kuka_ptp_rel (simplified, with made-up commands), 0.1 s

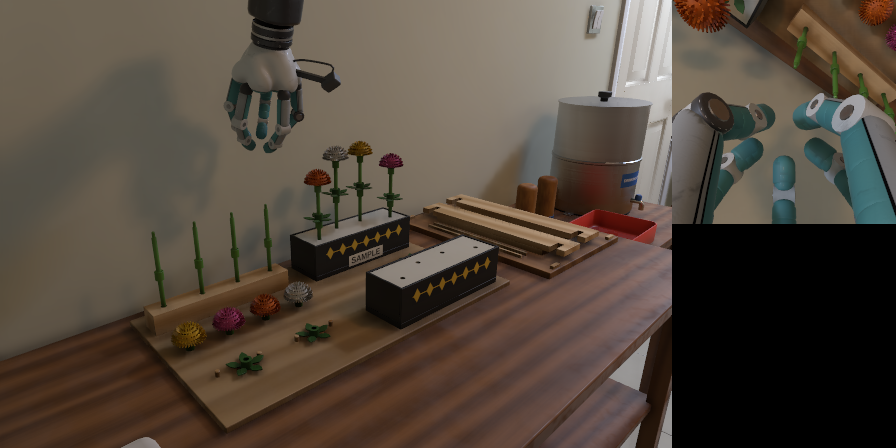R joints 13 54 60 -3 48 -64, 813 -177 284, 29 -10 -95, 59 80 9, 32, tips 0 -24 147, 23 -8 147, 14 19 147, -14 19 147, -23 -8 147. Torso joints 791. Base. Camera 278 477 441, 49 -80 -34, -86 -51 -2

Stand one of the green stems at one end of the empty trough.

PTP_REL {A1 0.00, A2 0.01, A3 0.07, A4 0.00, A5 -0.09, A6 0.01}
GRIP(32.3)
SET_torso({t1 -7.9})
